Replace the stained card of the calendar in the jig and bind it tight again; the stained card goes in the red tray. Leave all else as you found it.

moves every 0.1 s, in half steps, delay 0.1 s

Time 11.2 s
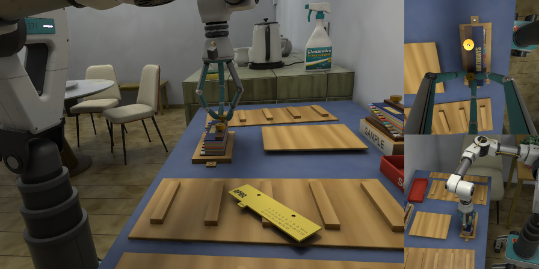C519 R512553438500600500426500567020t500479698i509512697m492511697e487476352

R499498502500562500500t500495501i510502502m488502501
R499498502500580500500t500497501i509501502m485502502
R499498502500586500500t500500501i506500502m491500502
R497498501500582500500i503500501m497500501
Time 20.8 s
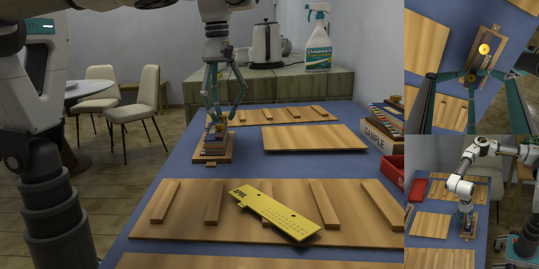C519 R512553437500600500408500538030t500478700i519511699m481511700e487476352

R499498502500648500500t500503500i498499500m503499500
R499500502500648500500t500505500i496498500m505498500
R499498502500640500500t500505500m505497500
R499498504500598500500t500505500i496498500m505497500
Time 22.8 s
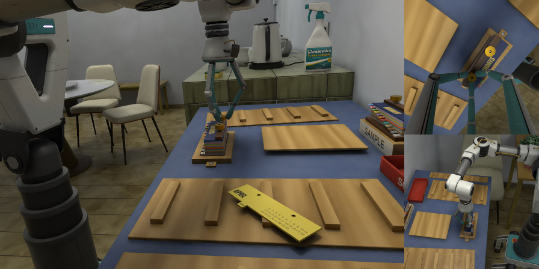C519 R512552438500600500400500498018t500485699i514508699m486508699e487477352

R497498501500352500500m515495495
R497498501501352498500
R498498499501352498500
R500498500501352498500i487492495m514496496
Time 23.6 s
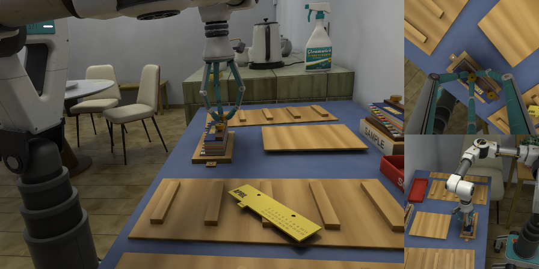C519 R512552438500600500524500403018t500486699i515508699m487508699e487480352

R499498502500352500500
R497498501500352500500
R497498501500352500500
R499498502500352500500
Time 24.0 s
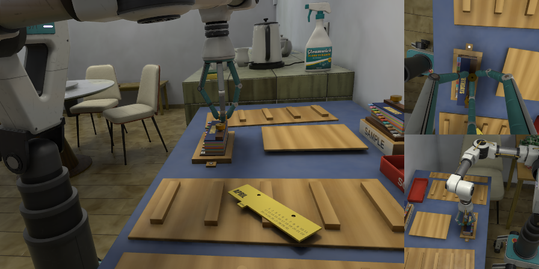C519 R512552437500600500591500459018t500486698i515508699m487509699e487481352

R499498502500352500500i489494496
R499498504500354500500t500504499i493496498m507498498
R499498504500354500500t500501500i498499500m502500500
R499498504500368500500t500499500i501500500m499500500
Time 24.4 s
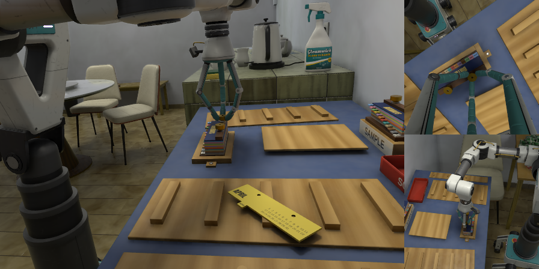C519 R512552437500600500589500545019t500485699i515508699m487508699e487482352

R497498503500412500500t500499500i501501500m499501500
R497498503500456500500t500498500i502501500m499502500
Rt500497500i502501500m499502500
R499498502m498501500
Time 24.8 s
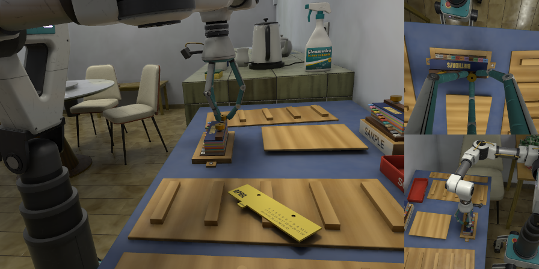C519 R512552438500600500557500582024t500483699i517510699m485510700e487483352

Rt500498500
Rt500498500i501500500m498500500
R497498501498516499500
R497498501498560499500t500498501
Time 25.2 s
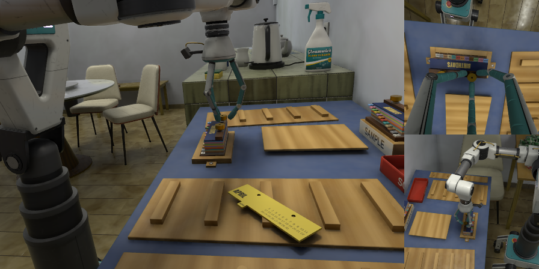C519 R512552437500600500556500583028t500480699i518510699m482511700e487483352

R499498502500606500500m499500500
R499498502500634500500
R499498502500644500500i500501500
R499498502500648500500
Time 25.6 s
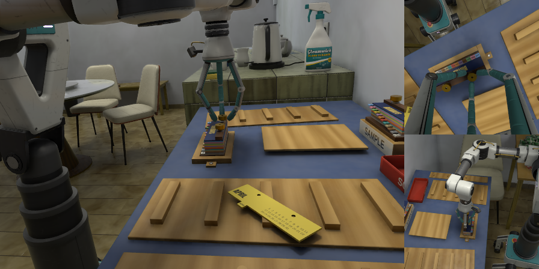C519 R512552437500600500594500534030t500478700i518510700m481511700e487483352

R499500504500648500500e500490500
R499500502500648500500
R497498501500648500500
R497498503500648500500
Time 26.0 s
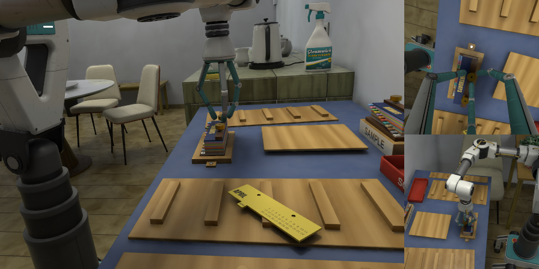C519 R512552437500600500585500448030t500478700i518511700m481511700e487481352

R497498501500646500500
R499498502500646500500
R499498502498648499500
R499498502498648499500
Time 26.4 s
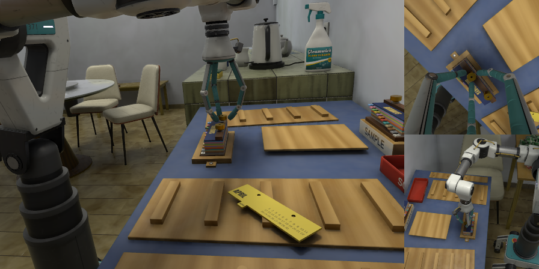C519 R512552437500600500513501401030t500478700i518511700m481511700e487480352

R499498504500648500500
R499498504500648500500
R497498501500648500500
R497498501500646500500
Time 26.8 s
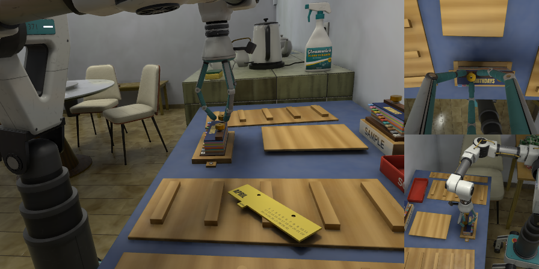C519 R512552437500600500430500428030t500478700i518511700m481511700e487479352

R497500501500646500500
R499500502500648500500
R499500502500648500500
R499498504500648500500
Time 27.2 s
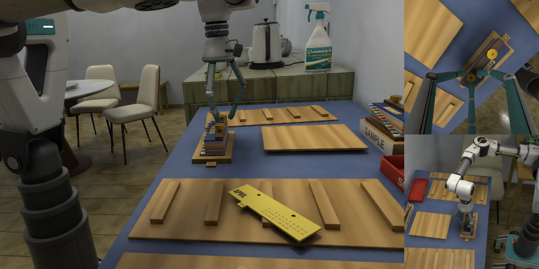C519 R512552437500600500400500510030t500478700i518511700m481511700e487477352

R497498503500646500500
R499498504500646500500
R499498502500648500500t500505500i497498500m504498500
R499498502499648502500t500506500i496497500m505497500
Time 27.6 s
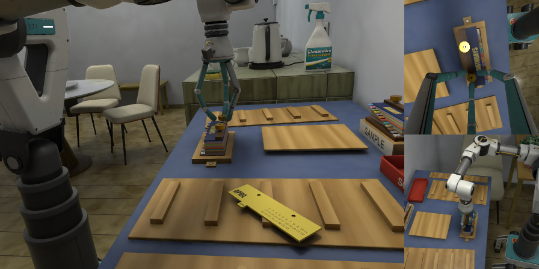C519 R512552438500600500445500584030t500479700i518511700m481511700e487475352

R497498501499634502500t500506500i496497500m505497500
R499498502500588500500t500504500i496497500m504498500
Rt500504499i496498499m505496498
R497498501500512500500t500508497i491495497m510494496
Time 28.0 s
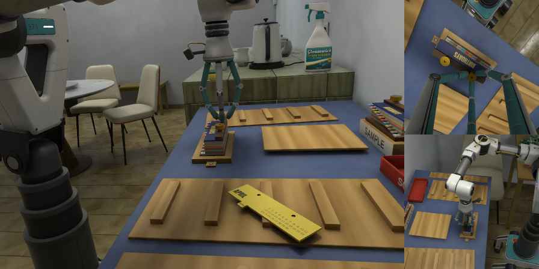C519 R512552437500600500512500599020t500485700i515508700m485509700e486473353

Ri490495496m510494496
Ri489495496
hold
R499498504500484500500
R499498504500440500500
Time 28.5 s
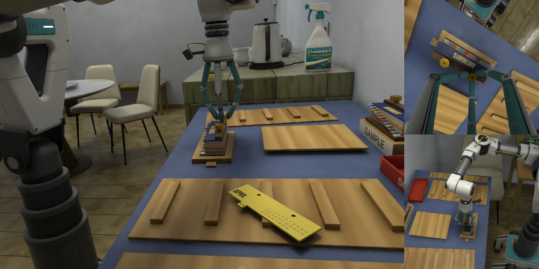C519 R512552437500600500515500599018t500486699i515508700m487508700e486473352

R499498504500394500500
R499498504500366500500
R499498504500356500500i491494496m511497496
R497498503499354497500
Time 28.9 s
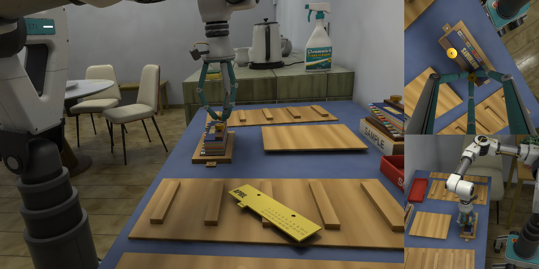C519 R512552438500600500464499593018t500486699i514509699m486507700e487475352

R497498503499352497500
R497498503500352500500
R497498501500352500500
R499498502500352500500i491493497m512498497
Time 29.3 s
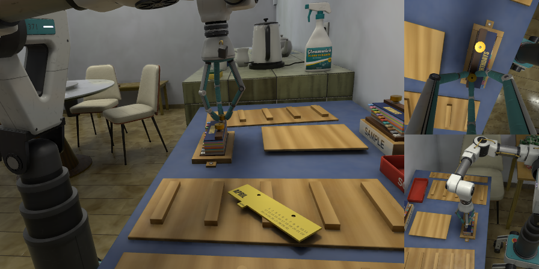C519 R512552438500600500405500531018t500486699i514508699m486507699e487477352

R497498501498352499500
R497498501498354499500
R497498501500354500500
R497498501500352500500
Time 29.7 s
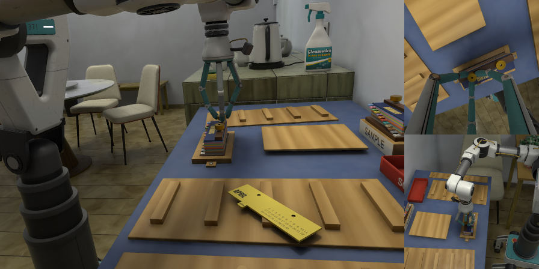C519 R512552438500600500417500445018t500486699i514508699m486508700e487479353

R500498500500352500500
R500498500500352500500
R499498502500352500500t500507497i488494495m511497496
R497498501500352500500i489494496
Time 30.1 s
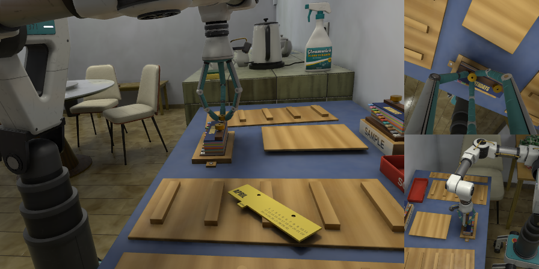C519 R512552438500600500491500400018t500486699i515508699m487508700e487480352

R497498501500354500500t500507498
R497496501500354500500t500506498
R499496502500352500500m510497497
R499498502500352500500
